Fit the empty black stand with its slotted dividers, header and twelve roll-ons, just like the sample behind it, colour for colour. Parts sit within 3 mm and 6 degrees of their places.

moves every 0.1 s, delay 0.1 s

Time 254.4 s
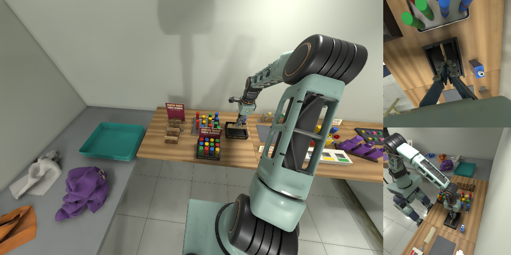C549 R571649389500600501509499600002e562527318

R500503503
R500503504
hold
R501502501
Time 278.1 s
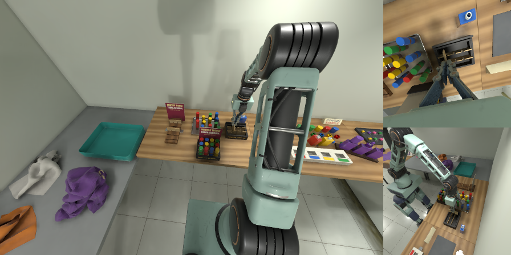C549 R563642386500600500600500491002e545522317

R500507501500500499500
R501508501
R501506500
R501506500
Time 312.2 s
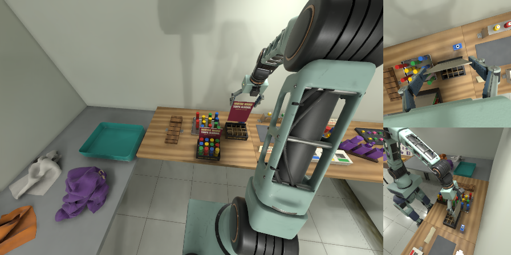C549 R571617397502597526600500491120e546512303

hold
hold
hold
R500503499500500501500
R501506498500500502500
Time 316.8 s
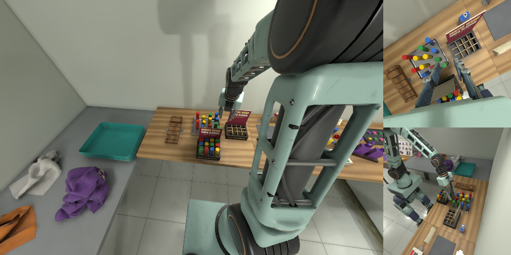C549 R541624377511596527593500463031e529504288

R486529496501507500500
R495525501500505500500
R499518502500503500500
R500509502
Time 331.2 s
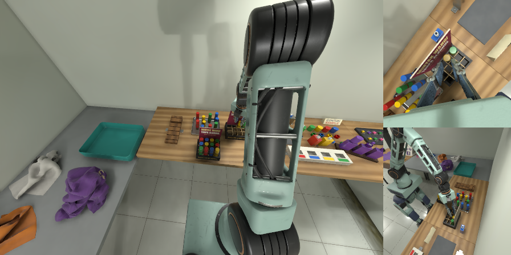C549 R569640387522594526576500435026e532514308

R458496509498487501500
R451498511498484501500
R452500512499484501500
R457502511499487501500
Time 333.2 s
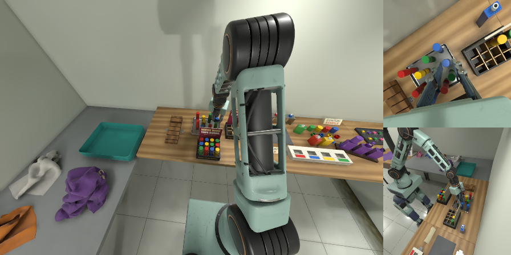C549 R538647397511595528593500463031e525519314

hold
R500500500500500500500
hold
R500499500
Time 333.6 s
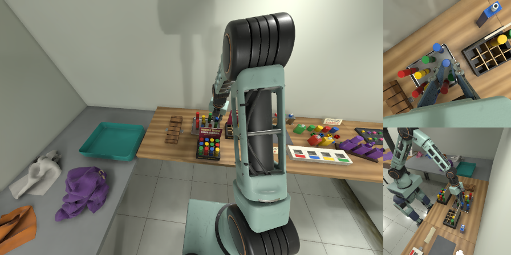C549 R538647397511595529593500463021e525519314

R500492499
R500484499
R501474498500502500500
R503469496500505500500
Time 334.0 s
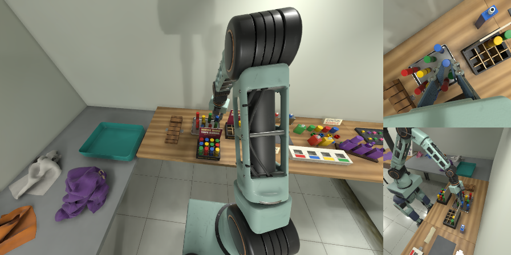C549 R538641396512595529593500462021e525516310

R507472491500507500500
R512481485500508500500
R518491479500509500500
R524497476501511499500
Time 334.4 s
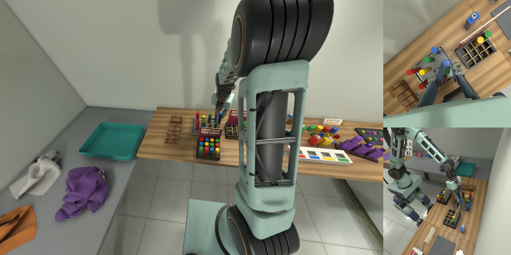C549 R542632392514595528589500453021e526512304

R531500483501511499500
R535500493501511499500
R535502502500510499500
R533503507500509499500
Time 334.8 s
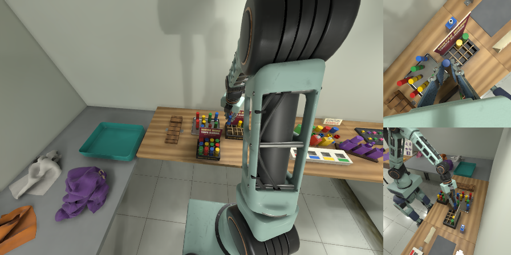C549 R558632386520594526579500438021e528511302

R523504508501506499500
R514505506
R506503503
hold
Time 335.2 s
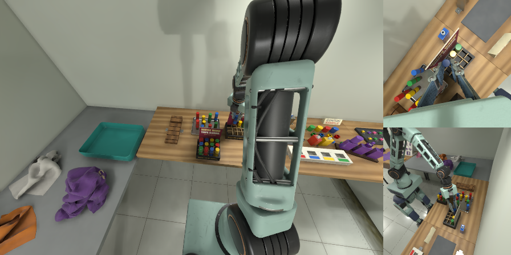C549 R565634389523594526575500434021e529513305

hold
hold
R500500500500501500500
hold
R500502502
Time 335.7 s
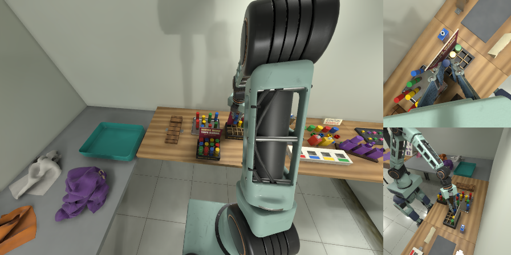C549 R565634389523594526575500434021e529513306

R501505503499500499500
R502507502
R501508501
R500510500
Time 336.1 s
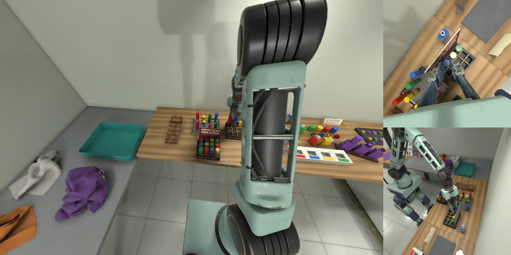C549 R565637390524594525575499433021e529515308

R500512500
R500514500
R500515499
R500514500
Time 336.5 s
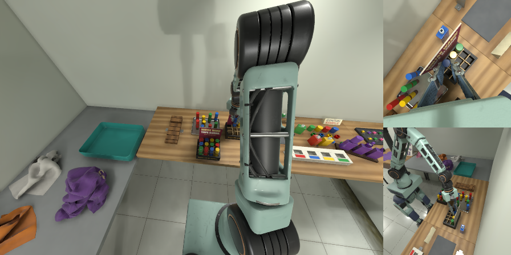C549 R565643390524594525575499433021e528517312

R499512500
R499509500
R500505500
hold
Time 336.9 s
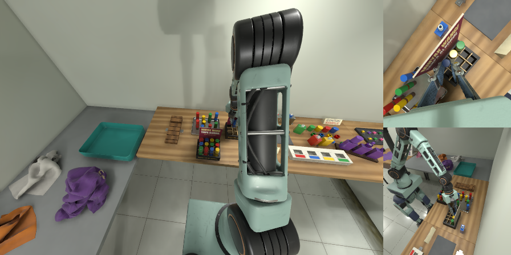C549 R565646390524594525575499433021e528519314

hold
R500502500500500500510
R500502500500500500505
hold
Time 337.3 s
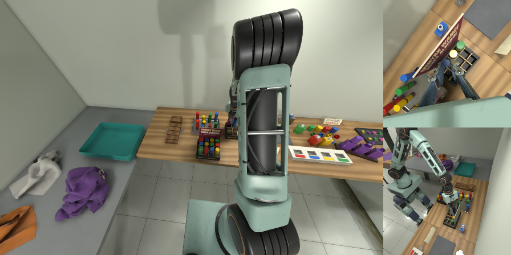C549 R565647390524594525575499434023e528519314

hold
R499495499
R497488497
R492484496
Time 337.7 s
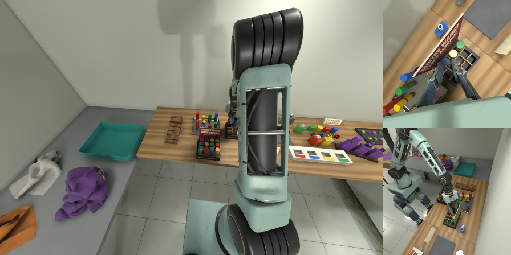C549 R565646389524594525575499433026e528519313

R486483496
R475486497500500500505
R462490499499500501500
R453493501499501501500
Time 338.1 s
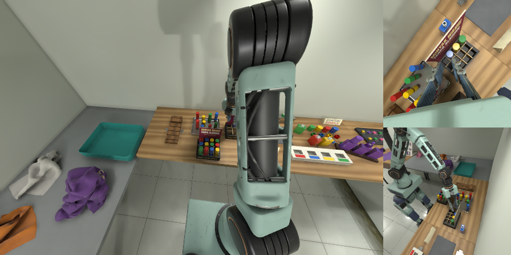C549 R554638388523594525575499434031e523514307

R449496502
R447499502
R447500503499500501500
R447500504499501502500
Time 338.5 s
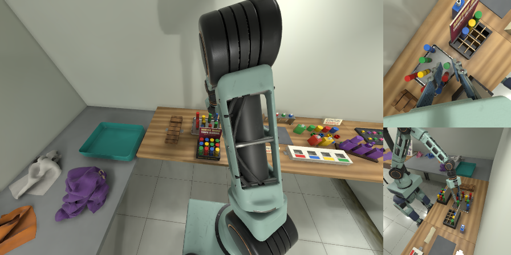C549 R532637389523594524574499433031e512516304

R447501503
R450502503
R454502503500500501500
R464503503
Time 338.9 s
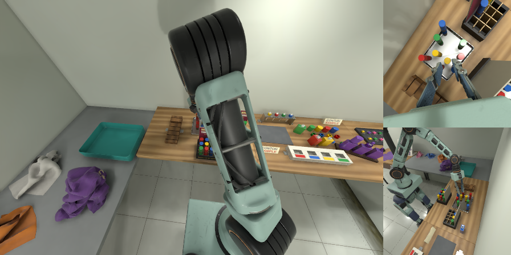C549 R512638390522595523573499432031e505518304

R476504503
R487504502
hold
hold
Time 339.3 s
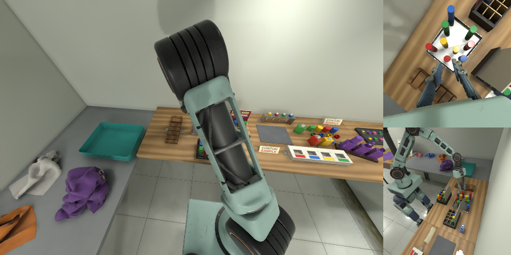C549 R503639390522595523573500432031e499521304

hold
R503507501
R505514501
R505517502
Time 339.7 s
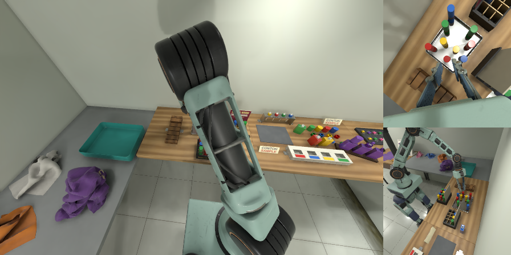C549 R504641391521595523573500432031e499521305

R504514503
R502510503
R501506502
hold
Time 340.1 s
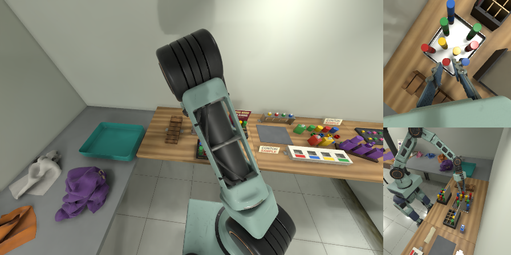C549 R505647392521595523573500432031e498525308

hold
R501500500500500500484
hold
hold
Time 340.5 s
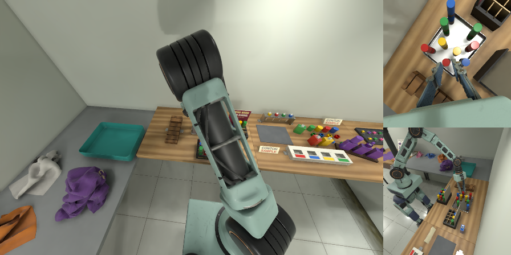C549 R505647392521595523573500432025e498525308

hold
R500499500
R500491500
R500481500
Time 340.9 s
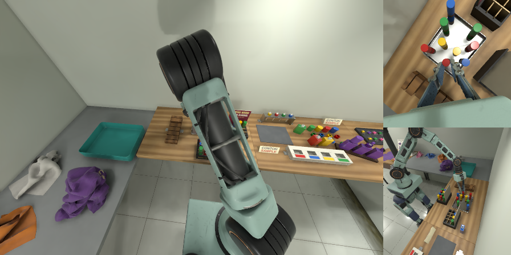C549 R506646392521595523573500432021e499524308

R500468499
R501458499
R507453498
R515457496
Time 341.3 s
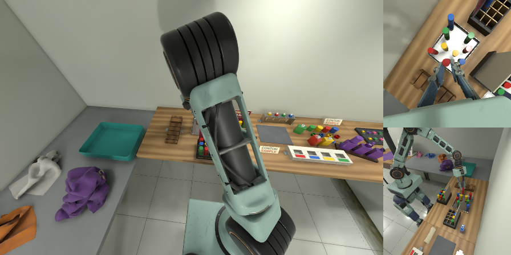C549 R506631391521595523573500432021e502519303

R527467493
R537478491
R546489489501500499500
R552497487
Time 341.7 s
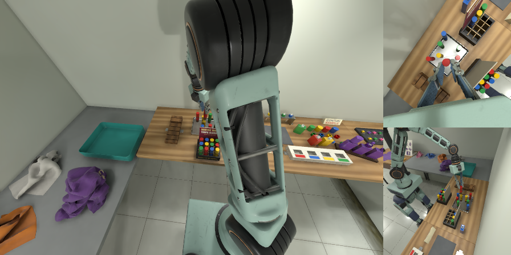C549 R522619388521595524574500432021e513510294

R554501487
R553504489500501499500
R550511495
R545519502501500499500
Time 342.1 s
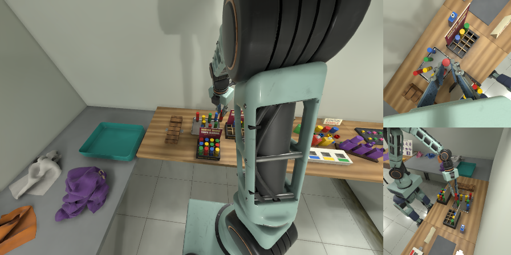C549 R544621384522594524573500432021e521507293

R537527510
R527531514
R517525513500500499500
R509516509
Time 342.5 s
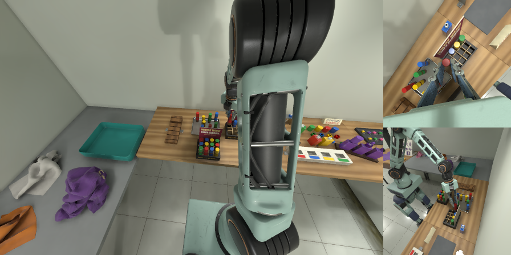C549 R557633388523594524573500432021e524513304

R504506504
hold
hold
R499500500
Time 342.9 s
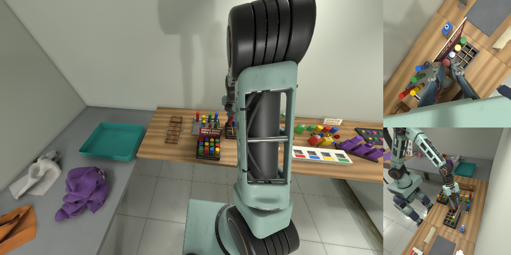C549 R558634390523594525573500432021e524514306

hold
hold
R499500500
hold
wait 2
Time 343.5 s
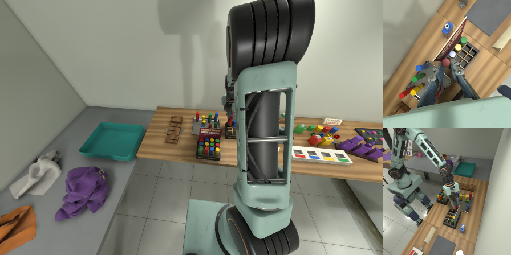C549 R557634390523594525573500432021e524514306

R501503500500500499500
R501506501
R500507501501500499500
R500508500
R500510499
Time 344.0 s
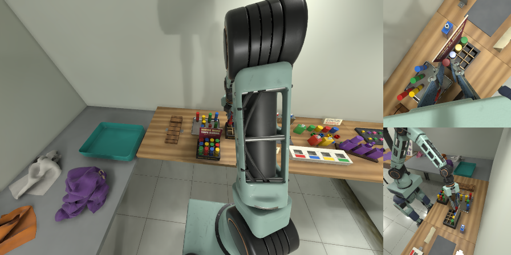C549 R558636390524594525573499432021e523515307

R500512500
R500513500
R500514500
R500513500
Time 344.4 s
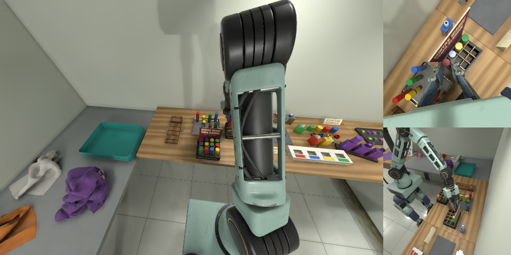C549 R558641390524594526573500432021e522517310

R500511500
R500507500
R500504500
hold
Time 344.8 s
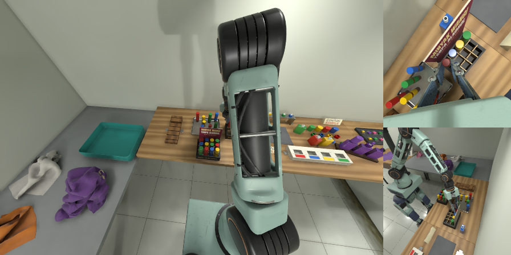C549 R558646390524594526573500432021e522519312

hold
R500502500499500500510
R500502500499500500505
R500501500500500500500
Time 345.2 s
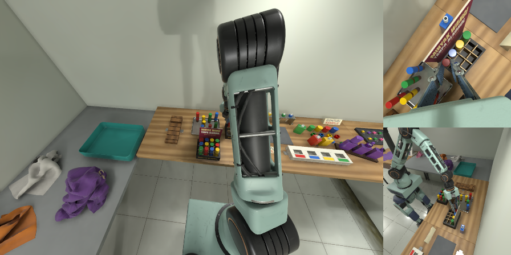C549 R558646390524594525573499432023e522519313

hold
hold
hold
hold
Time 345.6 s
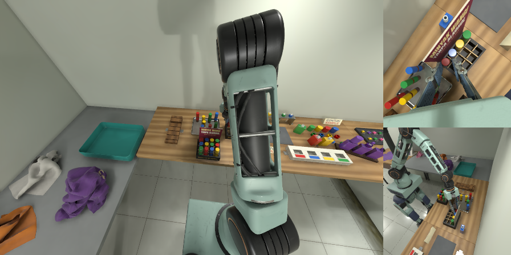C549 R558647390524594525573499432030e522519313

hold
R499496499
R497489497
R494483495500498500500
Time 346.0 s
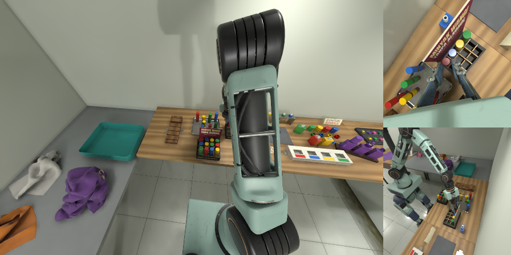C549 R557646390524594525573499432026e522519312

R489480493499495501500
R484484492498490501505
R479490491498486501500
R477496491498483501500
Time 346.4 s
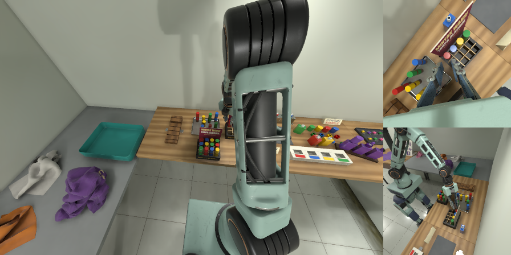C549 R553638387521594526579499438026e523514305

R477498492498482501500
R478500493498482501500
R478500493499482501500
R479500493499482501500
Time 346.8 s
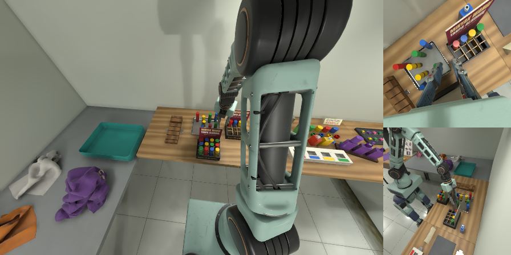C549 R543637383513595528592499461031e526510300

R478500493499482501500
R478501493500483501500
R477502493500484501500
R479504494500487501500
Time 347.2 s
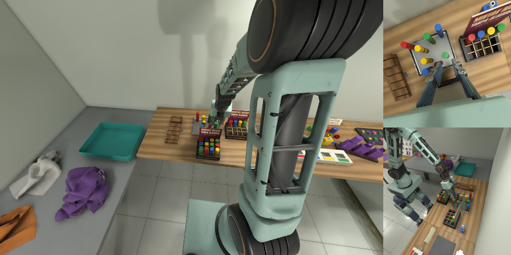C549 R533637380504595530599500490031e531508297

R486505497500492500500
R493505499500496500500
R497503500
hold
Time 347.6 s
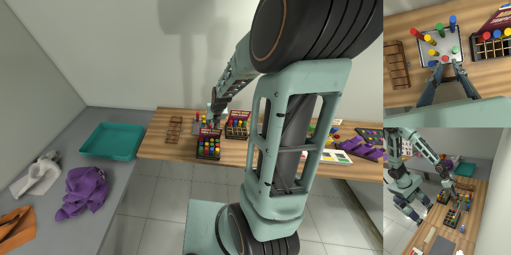C549 R527639378500595531600499500031e531508297

hold
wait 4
R501499499
hold
R500500500
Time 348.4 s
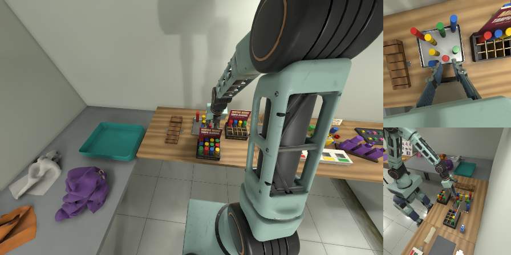C549 R528639378500595531600500500031e531508297

hold
R500501501
R499506504
R497513507
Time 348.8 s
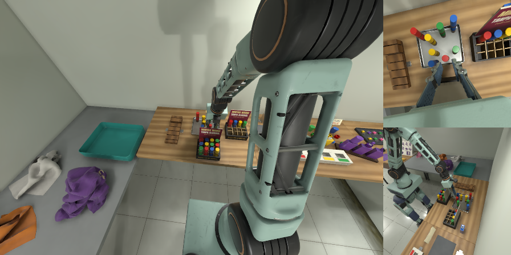C549 R527640379500595531600500500031e531509299

R497517507
R499515506
R500510504
R500506502
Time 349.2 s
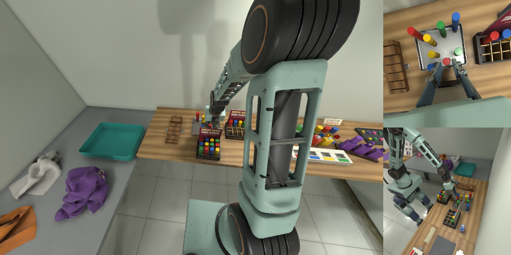C549 R527645381500595530600500500031e530511303

hold
R501501500
R501500500500500500484
R500500500
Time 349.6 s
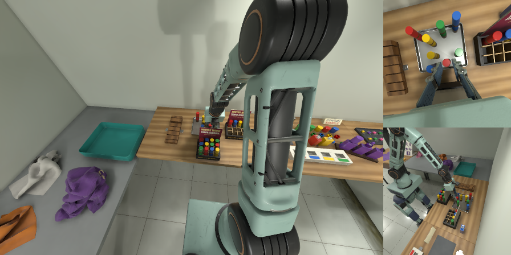C549 R527647382500595531600500500031e530512305

hold
hold
hold
hold
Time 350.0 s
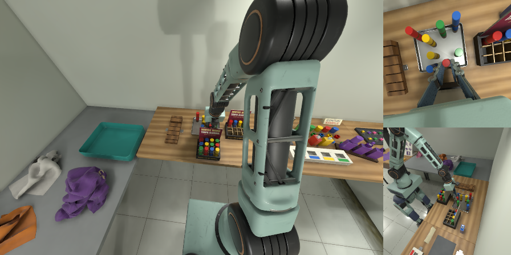C549 R527647382500595531600500500021e530512305

R500498500
R500491500
R501483500
R503475499500502500500
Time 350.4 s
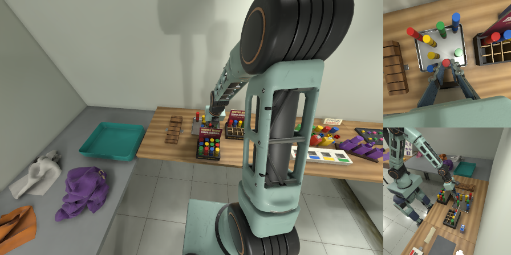C549 R527643382500595531600500500021e530511302

R508471496500504500500
R518475492500505500500
R529482488500507500500
R540491486499509500500
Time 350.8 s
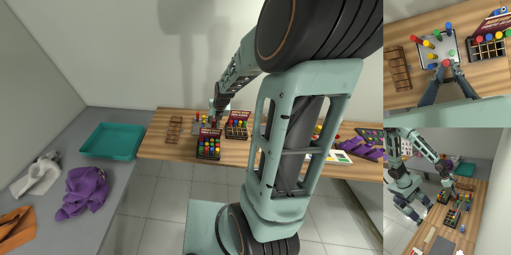C549 R532634379502595531600500494021e532507295

R546497484499511500500
R551500488500512500500
R554500493500513500500
R554500501500513500500
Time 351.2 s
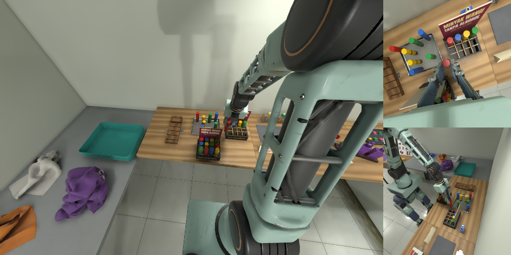C549 R553632374506595530597500478021e537505291

R552500508500512499500
R548501511500510499500
R540503512500508499500
R528504510501505499500
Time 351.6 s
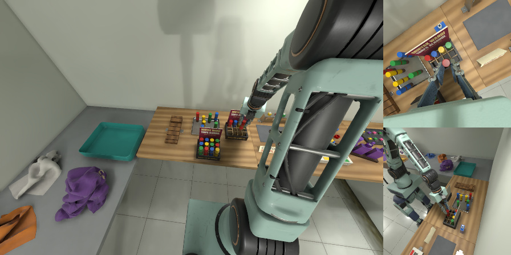C549 R574633377511595528592500462021e542507295

R516505508501503499500
R507503504
hold
hold
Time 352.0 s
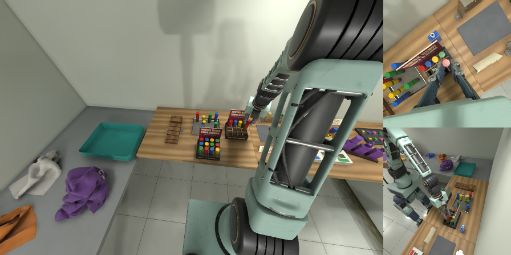C549 R581634380513595528591500458021e545510300

hold
R499502501
R497504503
R497506502
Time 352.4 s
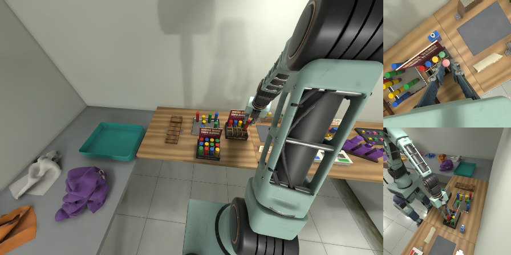C549 R580635381513595528591500458021e545510300

R499508501
R500510500
R500512500
R500514499
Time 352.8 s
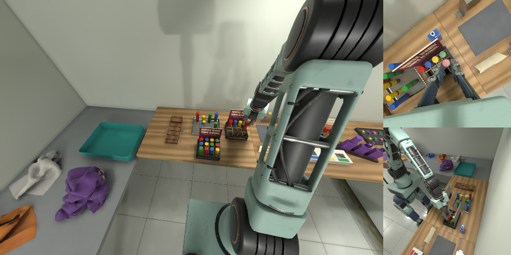C549 R580639381513595528591500458021e546512303

R500514499
R500513500
R500511500
R500508500
